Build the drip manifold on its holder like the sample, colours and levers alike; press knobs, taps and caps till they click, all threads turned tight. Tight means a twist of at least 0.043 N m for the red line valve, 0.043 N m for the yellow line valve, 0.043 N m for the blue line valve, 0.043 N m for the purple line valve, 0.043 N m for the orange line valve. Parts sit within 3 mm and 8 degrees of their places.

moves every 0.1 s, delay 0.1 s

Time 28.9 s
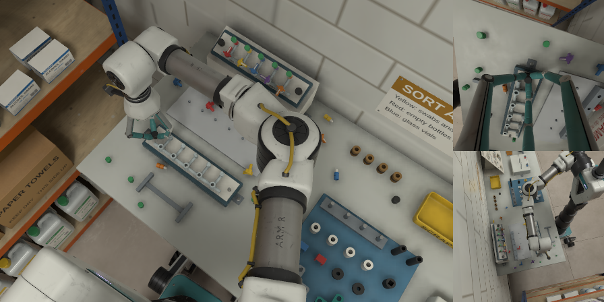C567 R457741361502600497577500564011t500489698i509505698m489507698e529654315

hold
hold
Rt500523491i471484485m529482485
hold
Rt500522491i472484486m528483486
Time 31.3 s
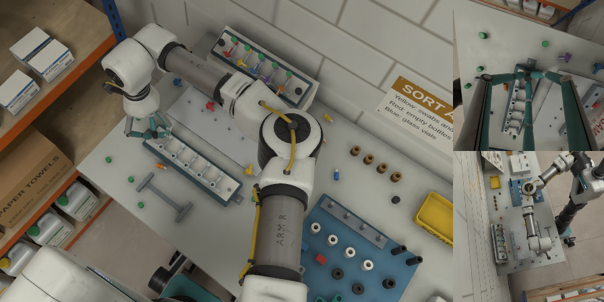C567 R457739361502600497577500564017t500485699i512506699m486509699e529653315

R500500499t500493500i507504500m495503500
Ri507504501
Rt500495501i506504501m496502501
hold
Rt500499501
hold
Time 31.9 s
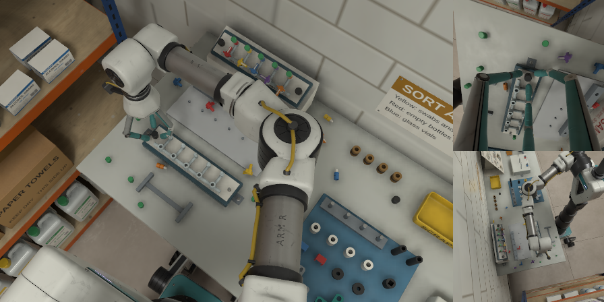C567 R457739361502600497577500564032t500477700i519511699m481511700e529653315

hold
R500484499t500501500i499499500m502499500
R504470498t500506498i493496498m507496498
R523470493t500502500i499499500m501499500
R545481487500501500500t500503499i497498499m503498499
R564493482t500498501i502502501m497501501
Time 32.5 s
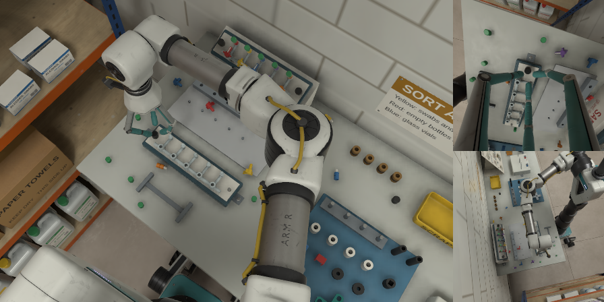C567 R463732359503600498577499563025t500480699i516509699m484509699e536648314

R572498480
R574501478i502501501
R574502478499501500500
R574502478
R574502479499501500500
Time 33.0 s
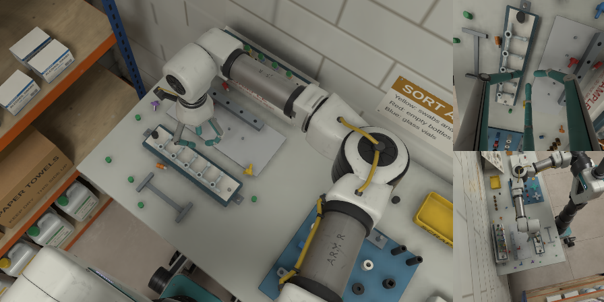C567 R494732352502600498578500562028t500479699i518510699m483510699e564647302

R573503479500501501500
R573503479
R572503479500501500500
R573502479499501500500
R573502479
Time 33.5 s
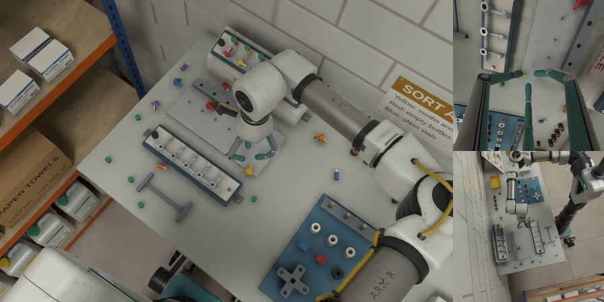C567 R528734343500600498579501561028t500479699i518510699m483510699e585646283

R573502479499501500500
R573502479
R573502479500501500500
R572502479500501500500
R572502479
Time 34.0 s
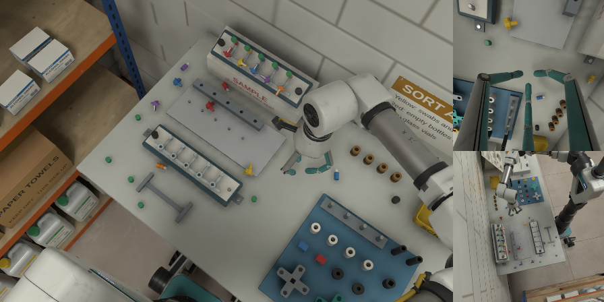C567 R559735335500600498580502560028t500479699i518510699m483510699e599645261

R572503479500501500500
R572503480
R570504480500502500500
R568505481
R564506481
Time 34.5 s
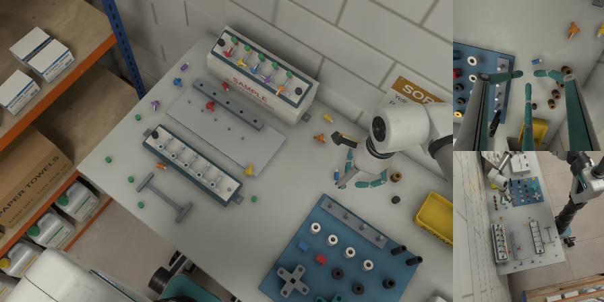C567 R586737328499600497581502559028t500479699i518510699m483510699e604645245

R562507482e504500479
R559507483500501500500e503501483
R555507484e502502486
R539506488e501503490
Re501500496
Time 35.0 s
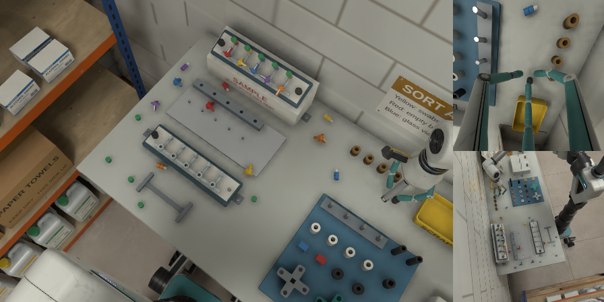C567 R611741321498600497581503558028t500479699i518510699m483510699e606645237

hold
hold
hold
hold
hold
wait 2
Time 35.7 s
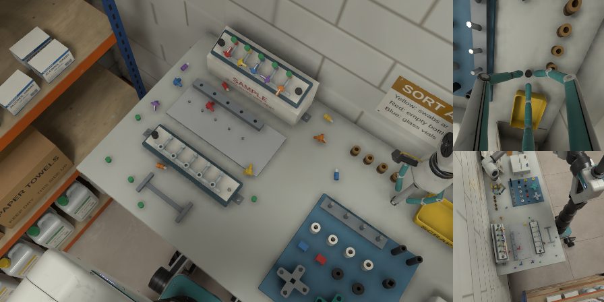C567 R612741321499600497581503558028t500479699i518510699m483510699e606645237

hold
hold
R498498500
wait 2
R497504500
R496509500
R496513499
R497513500500500499500
hold
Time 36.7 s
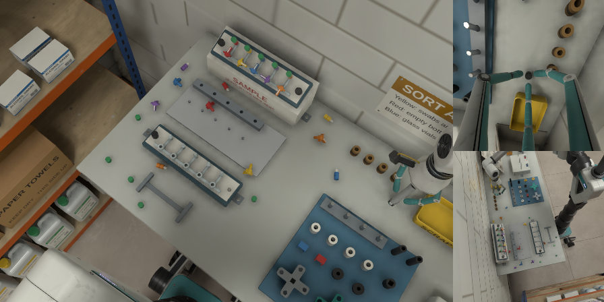C567 R611744321499600497581503558028t500479699i518510699m483510699e606646238

R499504499
R499500499
hold
hold
hold
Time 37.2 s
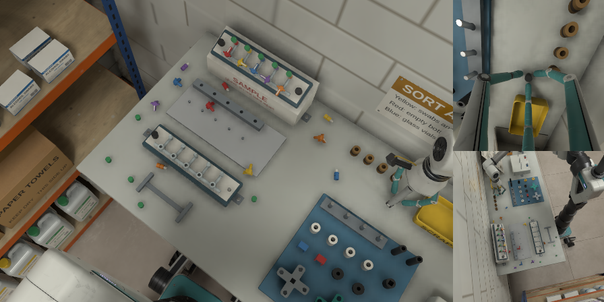C567 R611746321499600497581502558028t500479699i518510699m483510699e606647238

Rt500505500i496498500m504498500
hold
Rt500505500i496498500m504498500
Rt500504500i496498500m504498500
Rt500504499i496498499m505497499
Rt500502500i499499500m502499500
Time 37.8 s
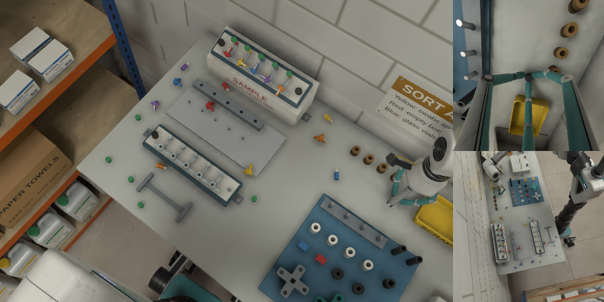C567 R611746321499600497581502558016t500486699i513507699m488507700e606647238

Rt500503499i496498499m504498499
Rt500507497i490494496m510495496
Rt500512496i484491494m515491494
Rm516491493
Ri485491494
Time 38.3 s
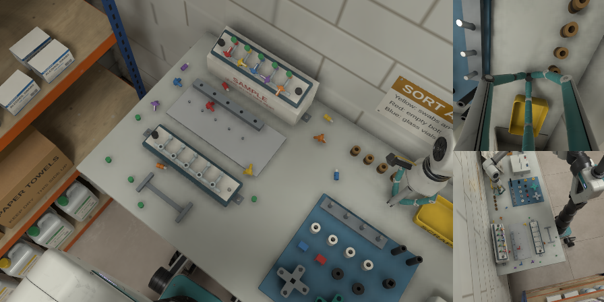C567 R611746321499600497581502558013t500488699i511507699m489507699e606647238

hold
hold
R491485500499504500500i485492494
R480473501499509500500
R461466503498518500500
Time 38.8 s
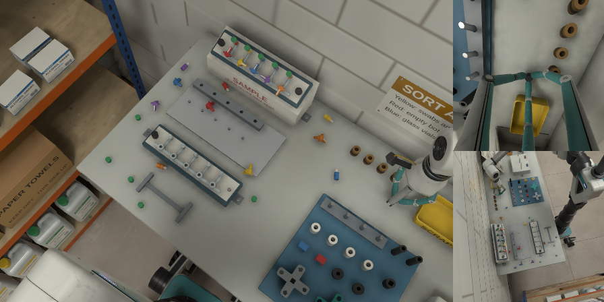C567 R609742321499600497584503555013t500488699i512506699m489506699e606646237

R444469504497526500500
R431475505496532501500
R426480505495535501500
R424484505495537500500
R423488505495538499500
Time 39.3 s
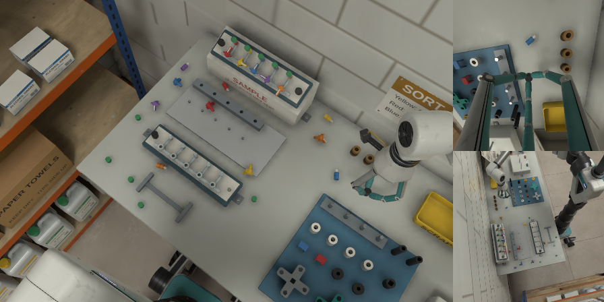C567 R583732323497600493599504515013t500488699i512506699m489506699e605643243

R423491504495538499500
R423493504494538499500e491502532
R423493504494537499500e488501537
R423494505494537498500
R423495505494537498500
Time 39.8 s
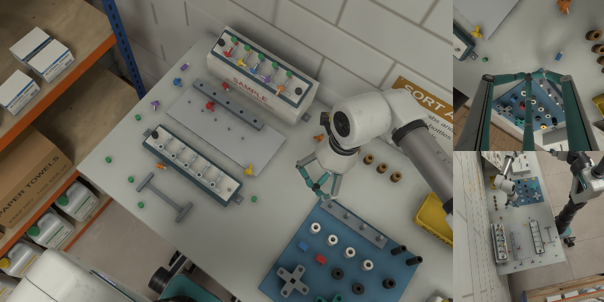C567 R551730324494599488593501462013t500488699i512506699m489506699e600643258

R424496504494536498500i484493494m515492494
R427499504494535497500
R431502503494533497500
R434506503494532497500
R439509503494530497500
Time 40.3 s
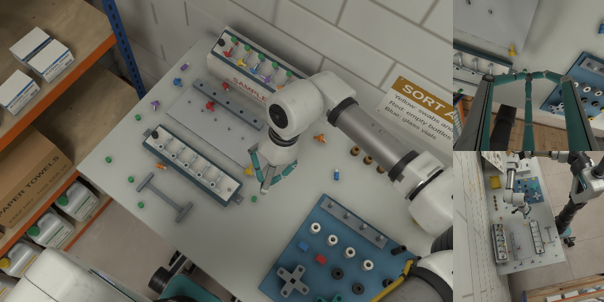C567 R519730325491598483560492421013t500488699i511507699m489507699e590647276

R449515503495525498500
R461519502497518498500
R476515501498511499500
hold
hold
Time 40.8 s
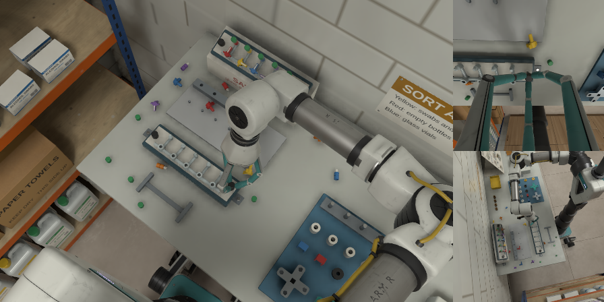C567 R507736326489597480542487410013t500488699i511507699m489507699e583652284

hold
hold
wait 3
Rt500509497i484491494m516493494
R498500499500500499500
hold
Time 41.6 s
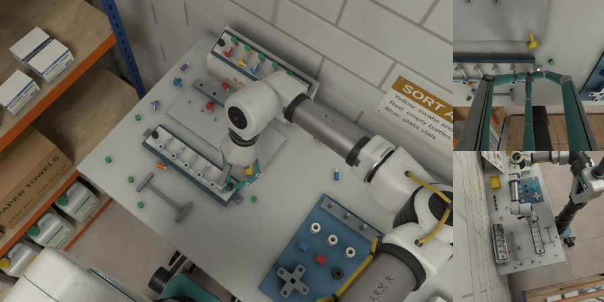C567 R507736326489597481542487410013t500488699i511507699m489507699e583652284

hold
R499499500
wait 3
R499499500
hold
hold
R499502501
R498504501
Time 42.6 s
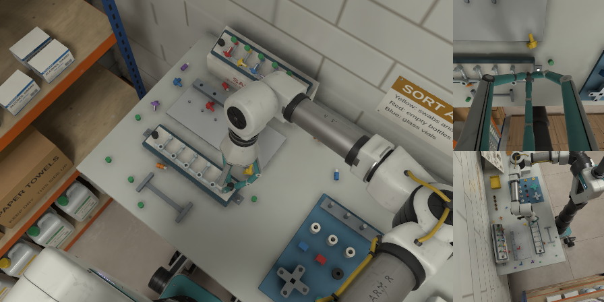C567 R507736326490598481542486410013t500488699i512507699m489507699e582652285

R498505501
R498504500
R498503499i483492493m516492494
R497501498
R497500497
